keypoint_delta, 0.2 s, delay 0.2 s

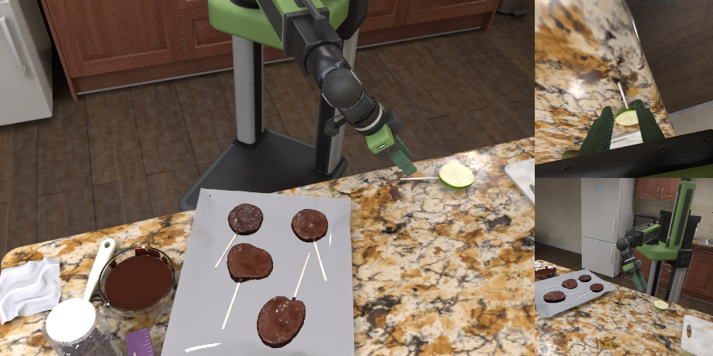R 301 804 811, 63 78 2, -4 0 100, 33. Camera 867, 0 73 69, 100 0 0

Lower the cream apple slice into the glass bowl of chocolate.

R498529500504496500504497500
